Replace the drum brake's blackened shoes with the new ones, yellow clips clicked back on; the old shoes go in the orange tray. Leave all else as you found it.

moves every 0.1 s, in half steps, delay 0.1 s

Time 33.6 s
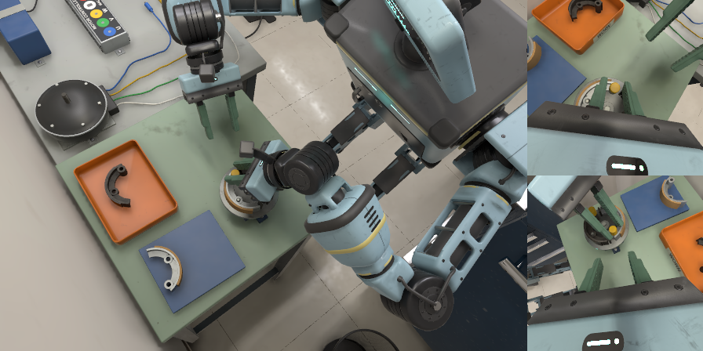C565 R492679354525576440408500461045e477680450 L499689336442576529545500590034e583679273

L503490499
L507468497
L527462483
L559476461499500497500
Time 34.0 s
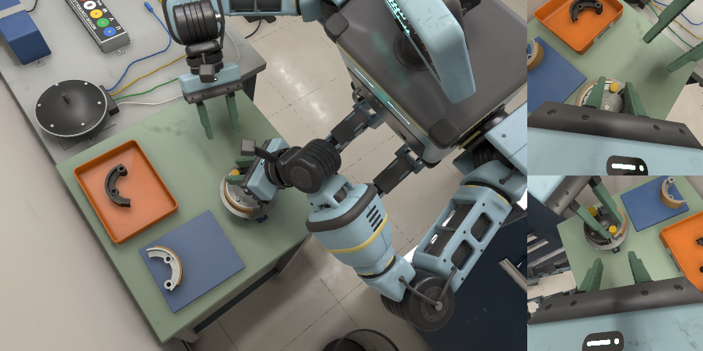C565 R492679354525576440408500461045e477680450 L501685336442576529544500590034e584676272

L573498451498500496500
L561518458498500496500
L540530473
L516532489
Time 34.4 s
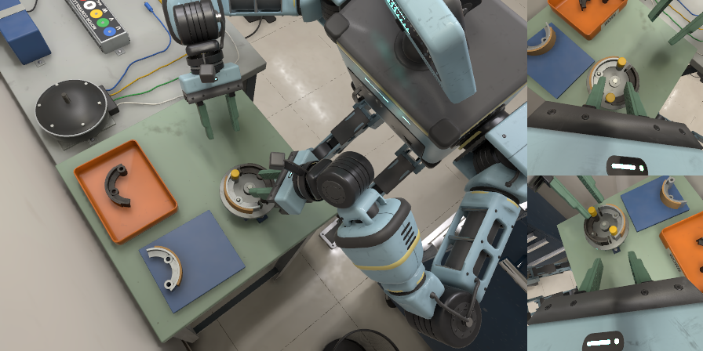C565 R492679353525576440408500461045e477680450 L514685326444578527544500590034e597678265

L504524498
hold
hold
L500502500501500498466
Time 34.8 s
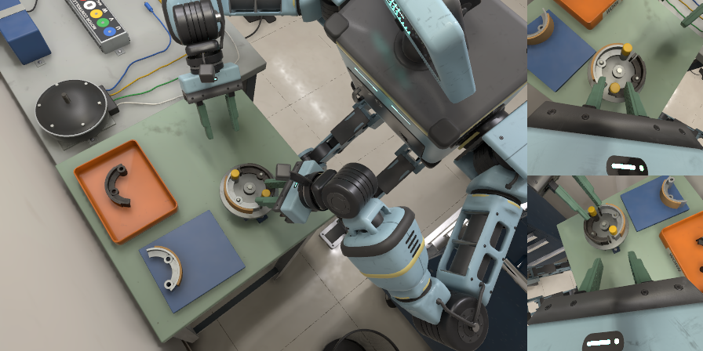C565 R492679354525576440408500461045e477680450 L515689326444578527544500590034e598680265

hold
hold
L498500499
hold
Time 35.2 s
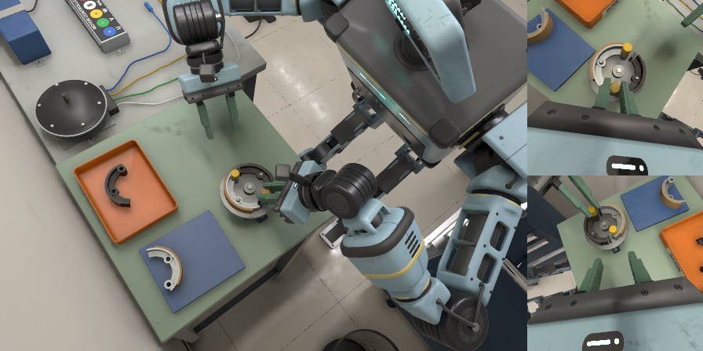C565 R492679354525576440408500461045e477680450 L515689326445578528545500590017e598680265

hold
L498488499
L500476500
L500462500
R504500498 L501466498
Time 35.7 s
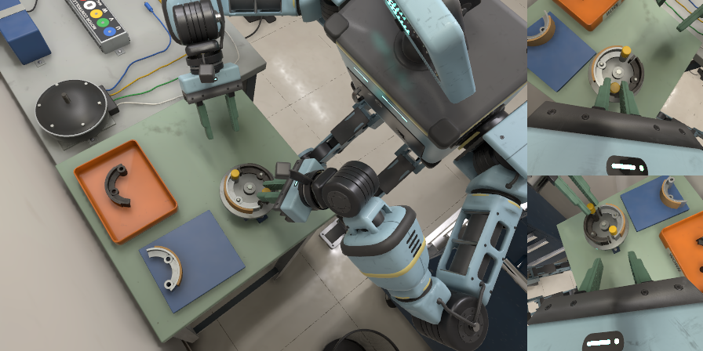C565 R492679353525576440408500461045e477680450 L515686326444578528544500590017e597679265

R518500485500504500500 L500460488
R538500472500510500500 L502456471
R560500455500516500500 L508470441
R575498443500520500500 L511488425
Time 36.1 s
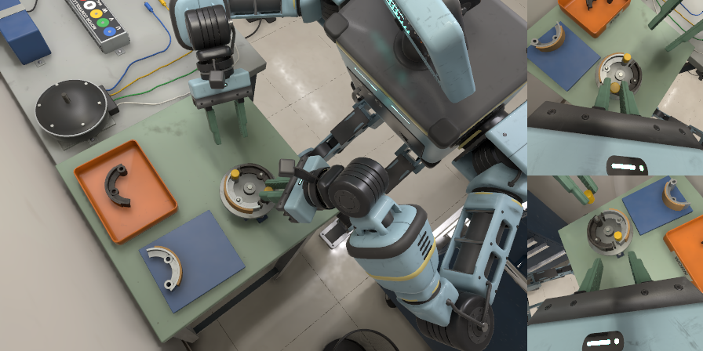C565 R498679349522576439406500466045e476680447 L516678321445579528544500590017e597674264

R583498438500520500500 L509500433
R578498442500520500500 L505500454
R560498455500516500500 L503500476
R542500470498512499500
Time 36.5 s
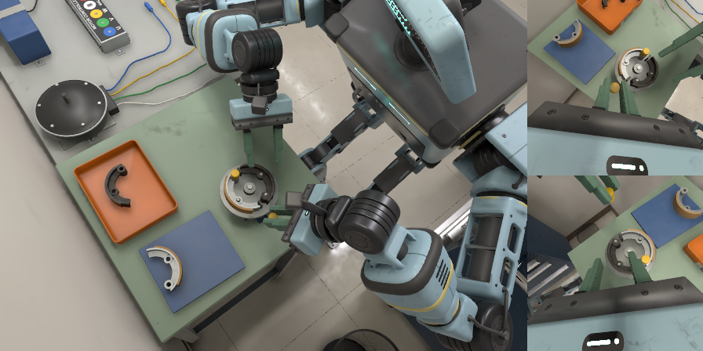C565 R515679336513576437402500481045e476679429 L517677308445578528544500590017e604674260

R521500485
R508500495
R502500501500500500500
R500500500
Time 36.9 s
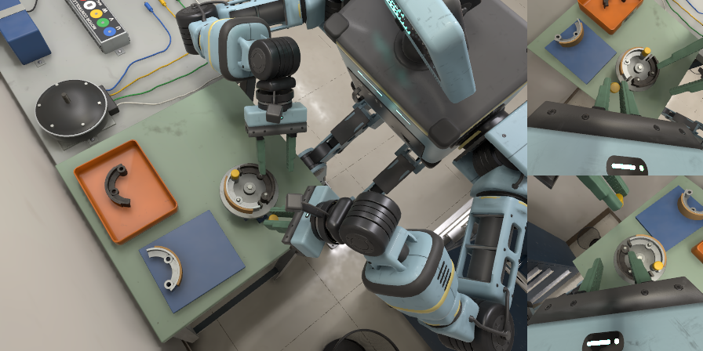C565 R519679333510576436401500485045e477678422 L517677308445579528544500590017e605674260

hold
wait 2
R500514496500500500476
R501530491e502512504
R501542487 L498500499
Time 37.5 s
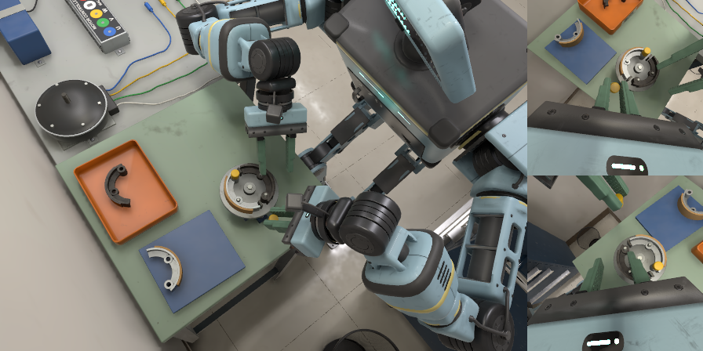C565 R519681332510576436401500485029e477679422 L517677308445578528544500590017e605674260

R500544488
R500536493
R501526498
R502518501
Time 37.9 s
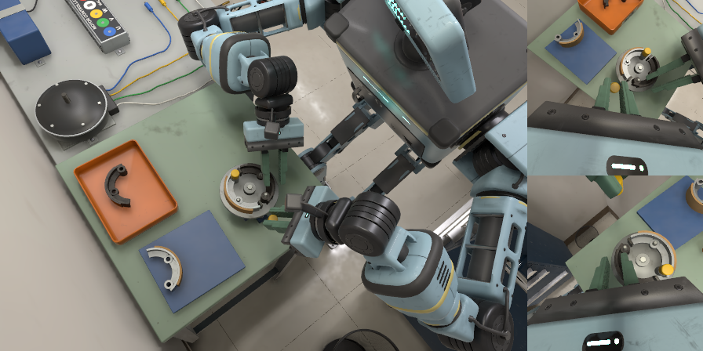C565 R519689330510576436401500485021e478684423 L517677308445579528544500590017e605674260

R500514500
hold
R500504500
R500502500500502500478
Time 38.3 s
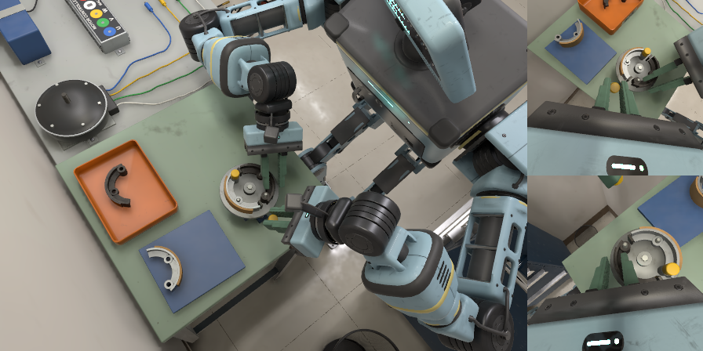C565 R519692330510576436401500485021e479685424 L517677308445578528544500590017e605674260

hold
hold
hold
hold
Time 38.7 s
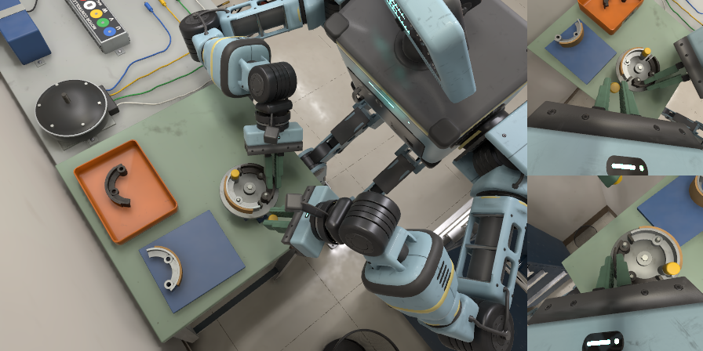C565 R519692330510576436401500486006e479685424 L517677308445578528544500590017e605674260

hold
R500484500
R500470500
R500462500
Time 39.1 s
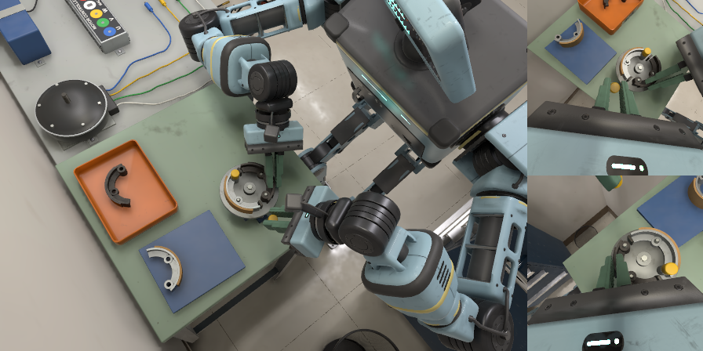C565 R519690330509576436401500486006e478684423 L517677308445579528544500590017e605674260

R496456500
R479448496499502502500
R458446493499506502500
R429470489500510500500
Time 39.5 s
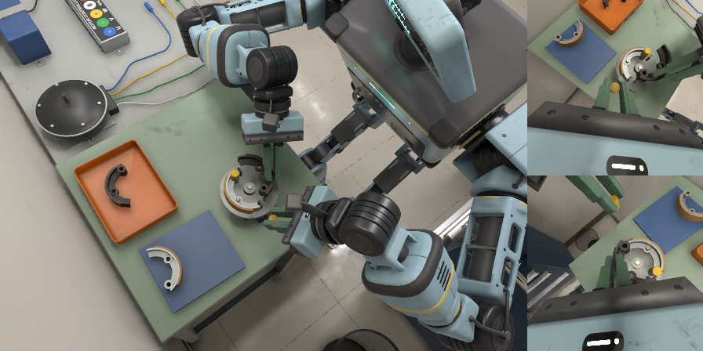C565 R515678329508576435401500488006e477677421 L517677308445578528544500590017e605674260

R406504485500514500500
R397526484500516500500
R396532486500516500500
R399534485500514500500
